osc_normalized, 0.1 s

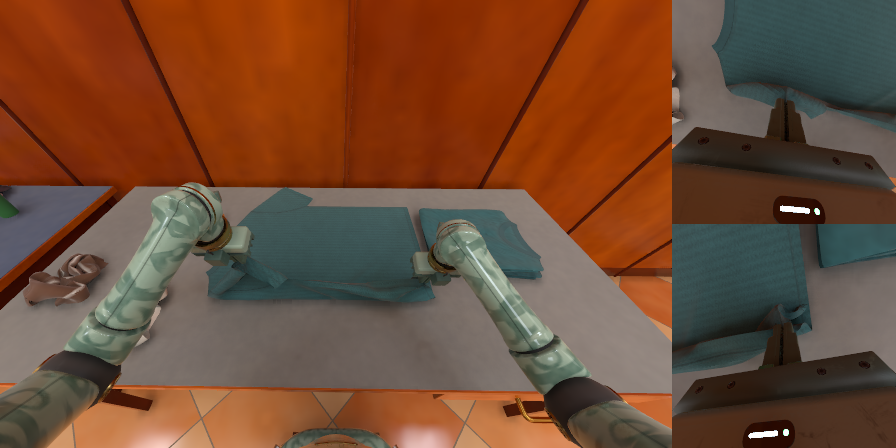R 476 -239 835, 21 0 -98, -1 -100 0, 2. L 465 229 940, 28 0 -96, 0 -100 0, 2. Base. Head 0 45. Camera 148 0 1374, 71 0 -71, 0 -100 0

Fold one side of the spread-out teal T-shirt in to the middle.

[0.000, 0.000, 0.000, 0.000, 0.000, 0.000, 1.00, 0.000, 0.000, 0.000, 0.000, 0.000, 0.000, 1.00, 0.068, 0.000, 0.000, 0.000, 0.000]
